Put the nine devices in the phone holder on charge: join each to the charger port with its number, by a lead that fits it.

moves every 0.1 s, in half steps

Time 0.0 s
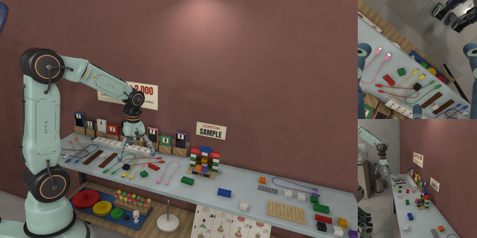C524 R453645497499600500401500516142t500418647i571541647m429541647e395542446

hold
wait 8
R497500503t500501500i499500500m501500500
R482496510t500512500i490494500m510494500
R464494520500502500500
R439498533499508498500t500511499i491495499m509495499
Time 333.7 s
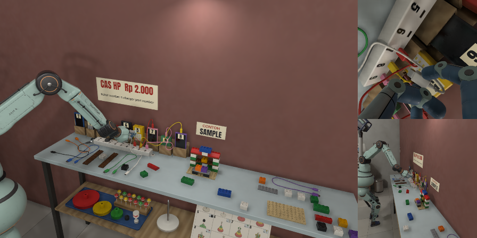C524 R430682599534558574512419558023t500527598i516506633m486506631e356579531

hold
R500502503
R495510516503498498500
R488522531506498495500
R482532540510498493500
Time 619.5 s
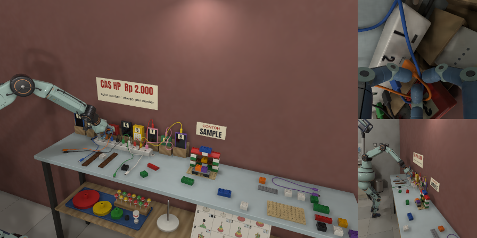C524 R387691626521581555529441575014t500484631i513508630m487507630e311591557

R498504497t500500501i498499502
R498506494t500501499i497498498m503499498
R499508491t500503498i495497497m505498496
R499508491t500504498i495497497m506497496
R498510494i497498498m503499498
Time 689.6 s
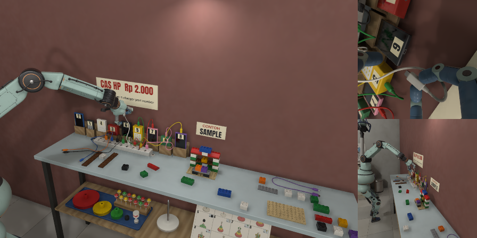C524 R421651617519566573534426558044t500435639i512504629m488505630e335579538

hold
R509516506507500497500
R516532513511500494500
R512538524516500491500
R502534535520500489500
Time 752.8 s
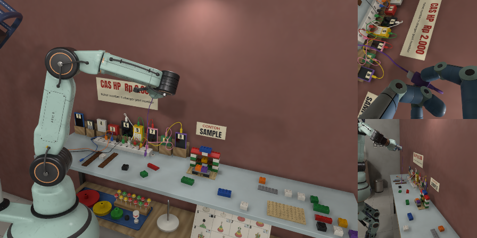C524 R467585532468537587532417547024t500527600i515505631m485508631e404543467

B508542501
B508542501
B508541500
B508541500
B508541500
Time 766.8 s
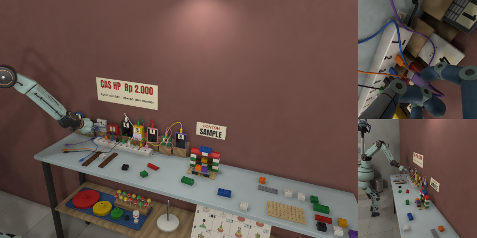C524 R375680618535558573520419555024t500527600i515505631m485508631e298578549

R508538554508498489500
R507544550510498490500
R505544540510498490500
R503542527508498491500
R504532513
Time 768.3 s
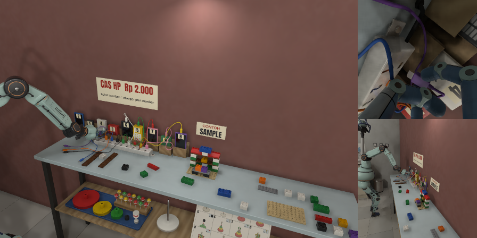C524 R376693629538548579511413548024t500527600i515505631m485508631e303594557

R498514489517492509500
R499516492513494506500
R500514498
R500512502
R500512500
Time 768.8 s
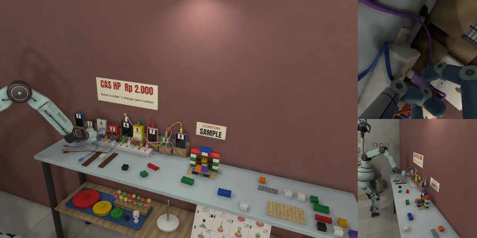C524 R376696628534544583514410542024t500527600i515505631m485508631e307599555

hold
hold
hold
R498500500
hold
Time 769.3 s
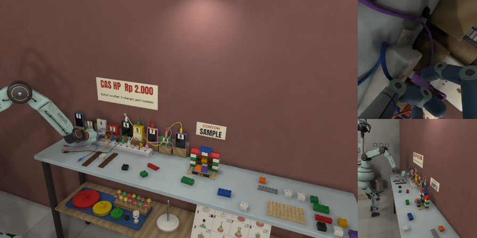C524 R376697628534544583514410542025t500528600i515505631m485508631e307599555

R498502502
hold
R500504502
hold
R500504500
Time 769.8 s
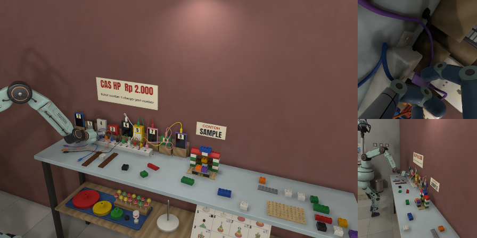C524 R376697628534544583514410542025t500528600i515505631m485509631e307599556

hold
hold
hold
R502502500502496500500
R502502500500494500500
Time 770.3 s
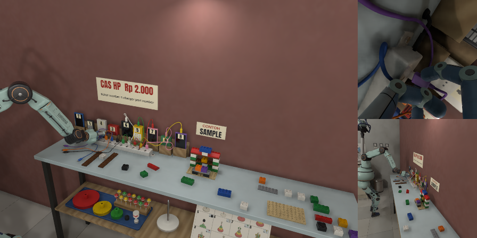C524 R376697628532543584513410541025t500528600i516505631m485509631e308600555

R502504498500502500500
R502504498500510498500
R502504500
R502504500498498498500
hold
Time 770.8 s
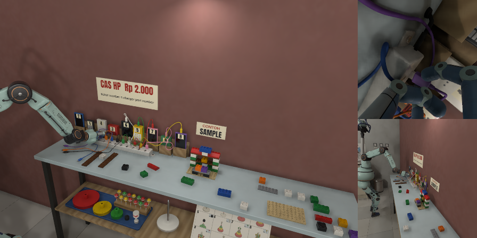C524 R376697628535543583512410542025t500528600i516506631m485509631e307600556

R502504500500498500500
hold
hold
R502502500500500502500
R500500502501500504500
R500500502503500507500
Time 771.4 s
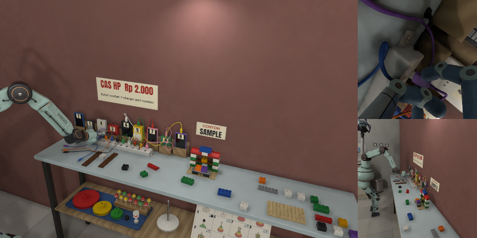C524 R376697628534544583514410542025t500528600i516506631m485509631e307600556

R500502500505500507500
R502502500504500509500
R502504500502500509500
hold
hold
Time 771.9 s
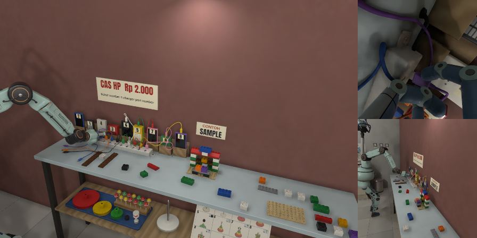C524 R376697628531544584519410539025t500528600i516506631m486510631e308600555

R500502500491498504500
R500502500479498506500
R500502500475500505500
R500502500473500505500
R500500500473500505500
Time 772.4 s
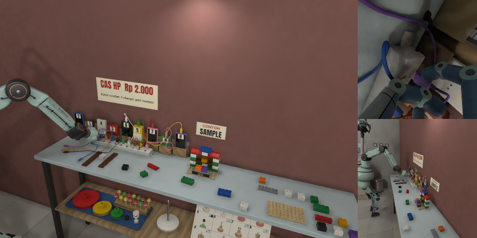C524 R376698628528559576522419554025t500527600i516506631m486510631e305596556

R500500500475500505500
R500500498485500503500
hold
R500502500498500502500
hold
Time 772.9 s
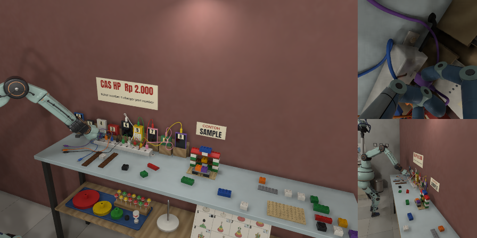C524 R376698627527568568524426563025t500527600i516506631m486510631e304594556

hold
R500500502502506500500
R500500502502514500500
R500500500500516502500
R498502500501514504500
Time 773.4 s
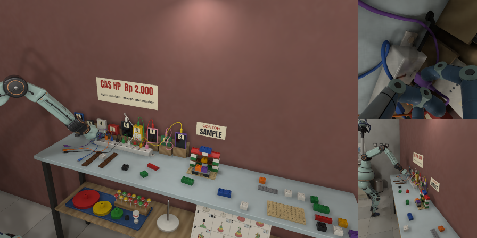C524 R376698627532568566529427561025t500527600i516505631m486510631e302592558

R500502500501510504500
R500504498501504504500
hold
hold
hold
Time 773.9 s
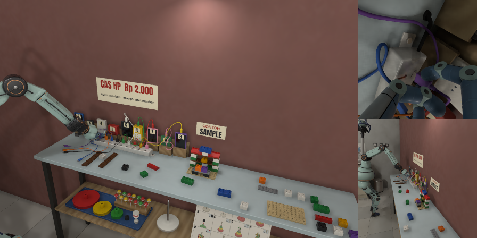C524 R376698627533568565534427559025t500527600i516505631m486511631e302592558

R500500500503496494500
R500500502506494487500
R500500502509494485500
R500502500507496485500
R502504498504496489500
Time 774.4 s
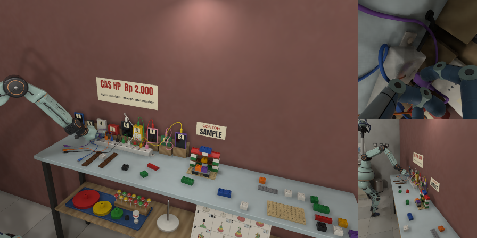C524 R376698627537561570524421557024t500527600i515505630m485509631e302593558

R504504499504498491500
R504504499
hold
hold
R502504500
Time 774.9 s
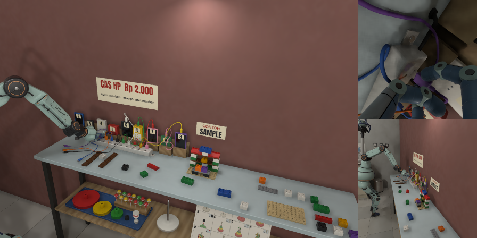C524 R376698627539558571520419556025t500527600i516505631m485509631e303593558

R504504499
hold
hold
hold
R500502500493498503500t500493511i496501502m502498502
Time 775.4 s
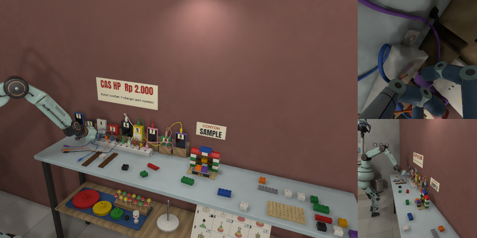C524 R376698627539559571520420556025t500527601i516506631m486509631e303594558

R500500500489498504500t500467527i503506502m495501502
R502500500489500504500t500456529i503507502m495502502
R502498502489500506500t500463520i504506501m494502501
R500494502488498510500t500473512i502503500m495502501
R501492504490496512500t500473510i500500499
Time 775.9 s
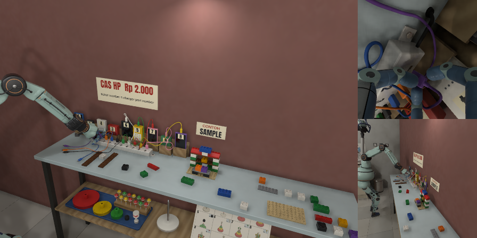C524 R376695628534568565523427565021t500490628i519513633m481510633e301591558

R503484505490496512500t500475508i500498499m497502500
R504480503488496512500t500478507
R505482505487496514500t500485504i500499500m499502500
R505486505487496514500t500505499m500501500
R504494503492496509500t500511498m502500500
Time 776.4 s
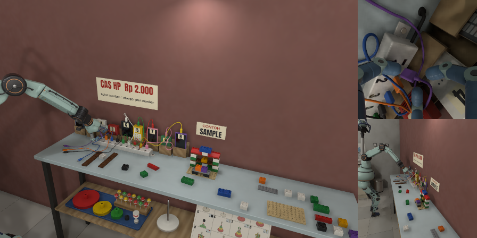C524 R377691629523578558529438573035t500469635i519511632m479512633e301591557

Rt500512498m502499500
Rm502499500
Rt500503499
hold
hold
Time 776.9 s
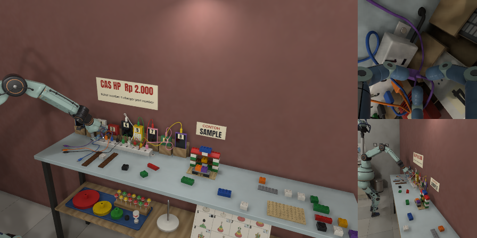C524 R377691629522579558528438573028t500479633i519511632m481511633e301591557

hold
Rt500507501
Rt500504504
Rt500509499
Rt500512495
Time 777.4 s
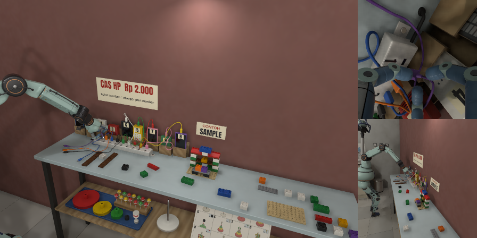C524 R377691629522579558528438573023t500486634i519511632m481511633e301591557

Rt500512495
Rt500511494
Rt500511493
Rt500511493
Rt500510492
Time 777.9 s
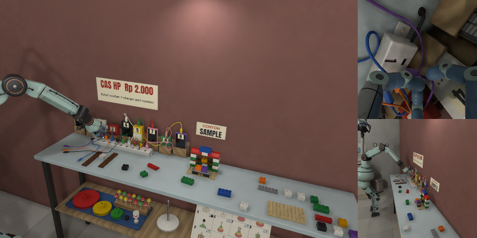C524 R377691629522579558528438573016t500504624i519511632m481511633e301591557

Rt500510492
Rt500509491
Rt500509491
Rt500508493
Rt500508491
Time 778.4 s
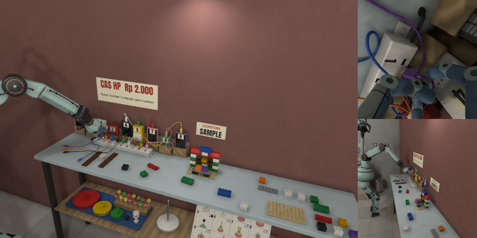C524 R377691629522579558528438573025t500518611i519511632m481511633e301591557

Rt500507491
Rt500507491
Rt500506492
hold
hold
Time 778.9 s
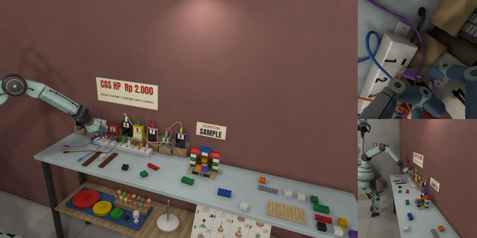C524 R377691629522579558528438573031t500527599i519511632m481511633e301591557

Rt500501500
hold
Rt500501502
Rt500501502
Rt500501503
hold
Rt500500501
R500506502506498491500
R502514502512496482500t500500499
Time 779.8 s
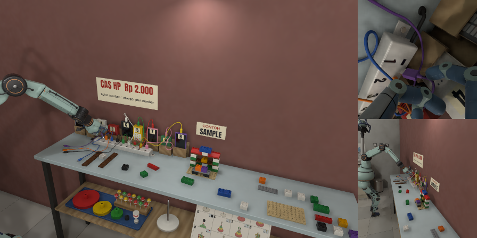C524 R377692629525576560525435572032t500528603i519511632m481511633e301591557

R502518500514496478500
R504516499514496478500
R506514501514496480500
R508514501512496482500t500500501
R508512501509496483500
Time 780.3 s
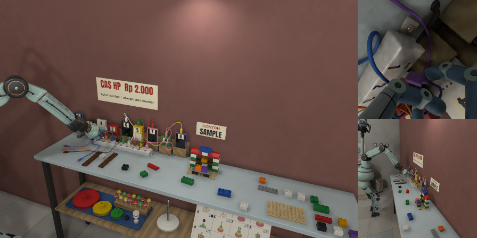C524 R379696629535563569509424564033t500529602i519511632m481512633e303593558

R506510501508498487500
hold
Rt500500499
hold
hold
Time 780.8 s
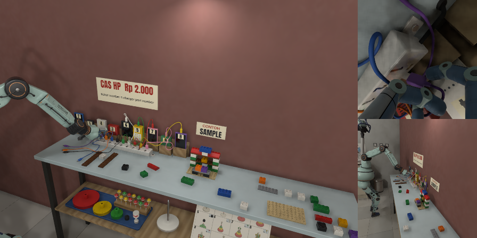C524 R379696630537560571506422562033t500529602i519511632m481512633e303595558

R500502500
Rt500500501
R500504500
R500508498
R503508496
R502506498
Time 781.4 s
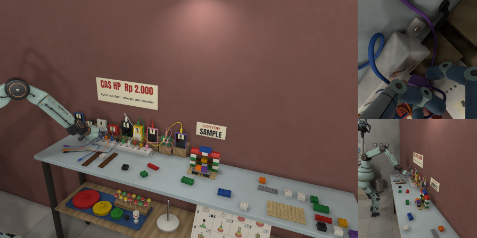C524 R379697629537559571506422562033t500529603i519511632m481512633e304595558

R500504500t500499499
hold
hold
Rt500500501i497498501m502497501
hold
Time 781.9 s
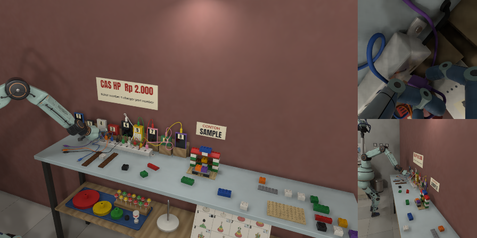C524 R379697629537559571506422562032t500528602i519511633m481512633e304596558

Ri494497497m505496497
Rt500500499i494497497m505496497
Ri494497497m505496497
Ri495497496m505496496
Ri495497496m505496496
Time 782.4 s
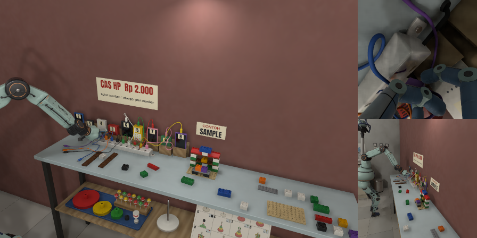C524 R379697629537559571506422562024t500528601i512507630m485510632e304596558

Rt500498500i495497496
Rt500497502i495498496
Ri494498496
Rt500497502
Rt500498501i495499496
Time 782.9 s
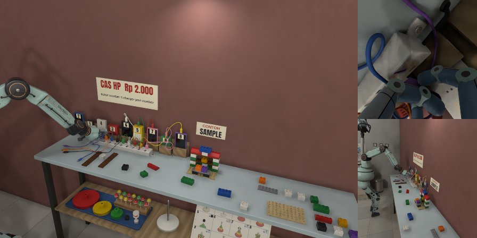C524 R379697629537559571506422562019t500526601i509504628m486508630e304595558

R500502500t500499499
R496494499
R492486499t500502495
R485474495
R477468490
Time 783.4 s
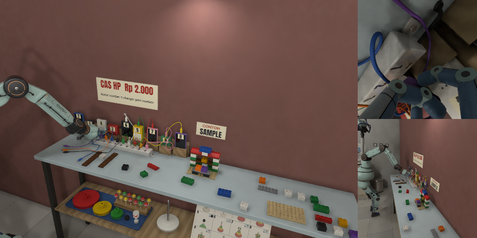C524 R378694629537560571506422562018t500527596i508504627m486507630e302592557

R471464480500500502500t500500498
R465464471499500506500t500499501
R456468453500496520500t500500503
R446474439501490537500
R450482432498486546500
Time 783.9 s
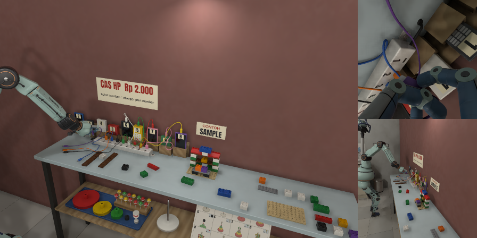C524 R366685619527564573515423562018t500527596i508504626m486506629e297579551

R455490435491486551500
R463496438481486549500
R466500441471486548500t500498501
R471504446462488542500t500497503
R477510449455492534500t500497502
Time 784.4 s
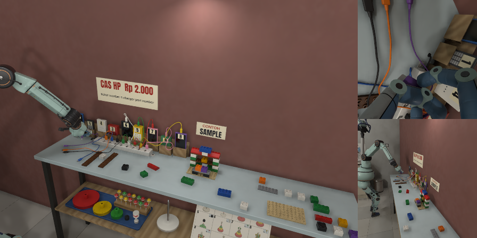C524 R355684602489580560536447577018t500526596i508504626m486506630e299577544

R482514456451494525500t500497502
R483516460447496521500
R485516463445498514500t500499500
R486518465444500508500
R486518465442502504500
